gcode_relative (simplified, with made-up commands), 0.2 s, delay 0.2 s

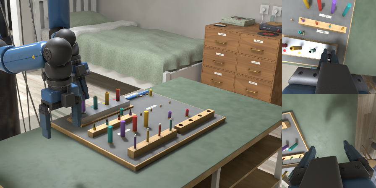R 611 -187 976, 0 0 -100, 0 -100 0, 94. L 392 70 936, 42 0 -91, 0 -100 0, 13. Base. Camera 1453 -784 1474, -63 69 -36, 73 68 3

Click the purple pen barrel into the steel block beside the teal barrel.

T2 G91 G1 X-0.3 Y1.4 Z-5.2 A0.0 B0.0 C0.0 S0.4
